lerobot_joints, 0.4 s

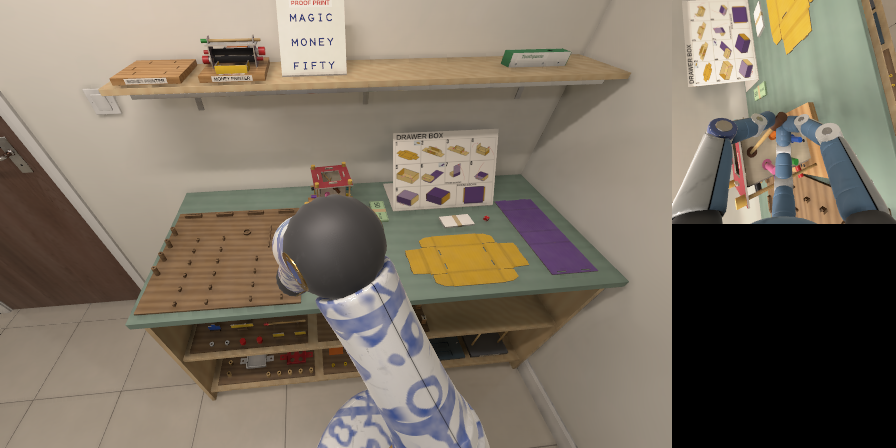R joints -47 31 -14 122 -84 47 -19, 536 92 953, 66 -51 -55, -27 53 -81, 5, tips 0 -19 146, 6 3 145, -5 2 145. Torso joints 534. Base. Head -2 43. Camera 22 149 1563, 73 -2 -68, -3 -100 0
{"j1.pos": -46.9, "j2.pos": 31.5, "j3.pos": -13.5, "j4.pos": 122.4, "j5.pos": -83.8, "j6.pos": 46.7, "j7.pos": -19.0, "grip.pos": 4, "thumb_x.pos": 0.0, "thumb_y.pos": -19.4, "thumb_z.pos": 145.9, "index_x.pos": 6.0, "index_y.pos": 3.3, "index_z.pos": 145.4, "middle_x.pos": -4.8, "middle_y.pos": 2.3, "middle_z.pos": 145.3, "t1.pos": 533.8, "forward.pos": 0.0, "left.pos": 0.0, "turn_left.pos": 0.0, "pan.pos": -1.6, "tilt.pos": 43.2}

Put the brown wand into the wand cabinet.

{"j1.pos": -46.3, "j2.pos": 32.8, "j3.pos": -13.3, "j4.pos": 119.7, "j5.pos": -82.8, "j6.pos": 46.6, "j7.pos": -20.9, "grip.pos": 2, "thumb_x.pos": 0.0, "thumb_y.pos": -8.1, "thumb_z.pos": 140.6, "index_x.pos": -8.6, "index_y.pos": -4.4, "index_z.pos": 135.5, "middle_x.pos": 9.5, "middle_y.pos": -5.0, "middle_z.pos": 135.8, "t1.pos": 533.8, "forward.pos": 0.0, "left.pos": -0.1, "turn_left.pos": 0.0, "pan.pos": -1.7, "tilt.pos": 43.1}
